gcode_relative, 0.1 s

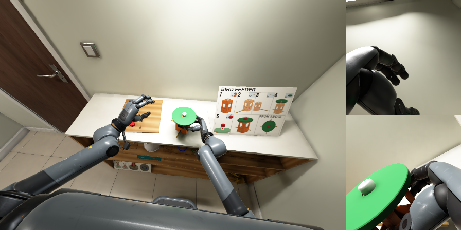R 548 -33 97, 37 84 -39, 92 -40 0, 65, tips 18 5 124, 27 87 125, 6 87 124, -16 83 121. L 491 165 267, 73 -54 -42, -36 22 -91, 52, tips 17 -13 124, 27 -81 125, 6 -81 125, -13 -40 67. Head 7 52. Camera 125 9 692, 62 8 -78, 12 -99 0

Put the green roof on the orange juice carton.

T1 G91 G1 X-0.3 Y-0.3 Z-4.2 A0.0 B0.0 C0.0 S50.4
T2 G91 G1 X2.8 Y7.3 Z-9.9 A1.7 B3.7 C0.4 S52.5
